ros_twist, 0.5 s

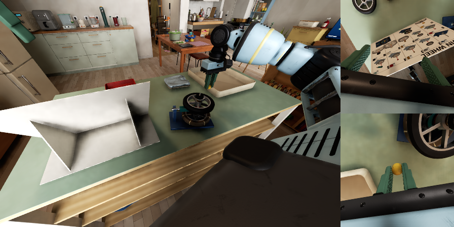R 500 -508 144, 0 2 -100, 19 98 2, 21. L 637 63 390, 18 -22 -96, -77 -64 0, 110. Base. Camera 202 -49 430, 59 -43 -68, -59 -81 0

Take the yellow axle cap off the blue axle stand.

right_twist: {linear: {x: 0.029, y: -0.067, z: -0.190}, angular: {x: 0.00, y: 0.00, z: -0.27}}
right_gripper: {position: 0.000}
left_twist: {linear: {x: 0.000, y: 0.000, z: 0.000}, angular: {x: 0.00, y: 0.00, z: 0.00}}
left_gripper: {position: 0.110}
cmd_vel: {linear: {x: 0.000, y: 0.000}, angular: {z: 0.000}}
